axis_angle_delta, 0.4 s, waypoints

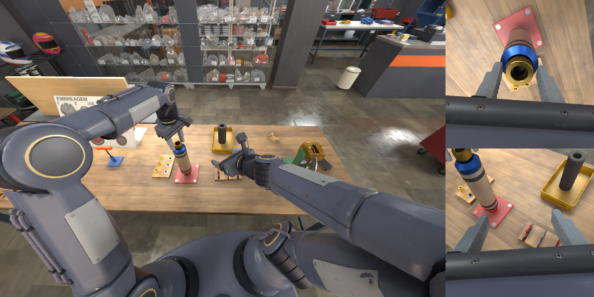R 392 -99 1048, 75 34 -57, 41 -91 0, 86. L 509 78 1042, 0 0 -100, -73 68 0, 47. Base. Head -12 49. Camera 48 -17 1499, 64 -14 -75, -22 -98 0

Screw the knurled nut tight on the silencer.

right position: 0.0 0.0 0.0
left position: 0.0 0.0 0.0; rotation: 0.00 0.00 1.00 49.5
base: 0.0 0.0 0.0
head: 0.1 0.0
